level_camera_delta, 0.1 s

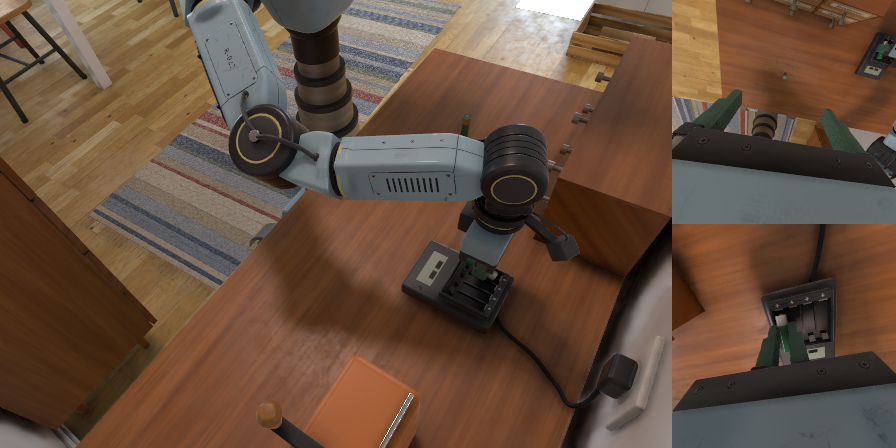R 155 589 356, -1 100 1, -57 0 -82, 14. L 223 300 675, 0 100 0, -57 0 -82, 110. Camera 640, -8 79 60, 99 11 0

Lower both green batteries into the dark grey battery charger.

R505501497500500500498 L500500500
